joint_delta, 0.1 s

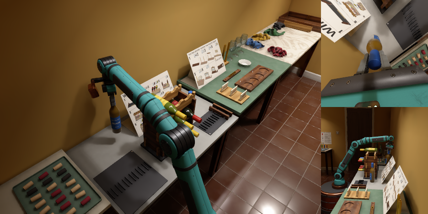R joints 2 25 58 4 104 -68, 865 -13 283, -12 6 -99, -91 39 13, 29. Base. Camera -64 462 1085, 57 -52 -64, -66 -75 1

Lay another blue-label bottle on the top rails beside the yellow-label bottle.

R524448564563521707471 B500500500
